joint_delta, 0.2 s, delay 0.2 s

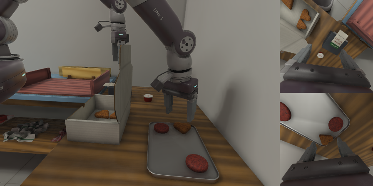R joints 0 52 17 62 9 38 -31, 622 -163 74, 20 9 -98, -42 91 0, 69. L joints -3 27 10 88 0 55 3, 499 168 211, 0 0 -100, 0 100 0, 94. Torso joints 674. Base. Camera 326 -541 284, 36 88 -30, 93 -36 4

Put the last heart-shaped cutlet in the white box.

R487539478456492521523500 L500500500500501501499500 B500500500
